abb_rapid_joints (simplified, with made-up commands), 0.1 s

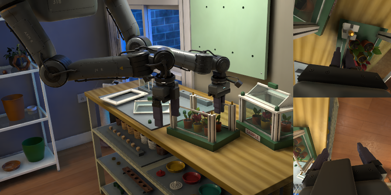R joints 16 -10 -30 79 -2 -98 34, 463 22 210, 0 0 -100, 0 -100 0, 94. L joints 19 0 19 64 39 -80 111, 487 398 110, 0 0 -100, -22 -98 0, 15. Torso joints 688. Base. Camera 1044 -840 643, -58 75 -32, 80 59 -7
T_ROB_R: MoveAbsJ [16.0,-10.1,-30.3,79.1,-2.4,-97.9,34.2], v10, fine, tool0;
T_ROB_R: g_MoveTo 94.0;
T_ROB_L: MoveAbsJ [19.3,-0.2,19.2,64.0,39.2,-80.2,110.5], v10, fine, tool0;
T_ROB_L: g_MoveTo 14.9;
Set_torso [687.9];
Set_base [0.0,0.0,0.0];

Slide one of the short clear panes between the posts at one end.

T_ROB_R: MoveAbsJ [16.0,-10.1,-30.4,79.1,-2.4,-97.9,34.2], v10, fine, tool0;
T_ROB_L: MoveAbsJ [18.5,0.8,16.8,67.0,41.3,-83.3,110.1], v150, fine, tool0;
Set_base [0.0,-0.1,0.0];
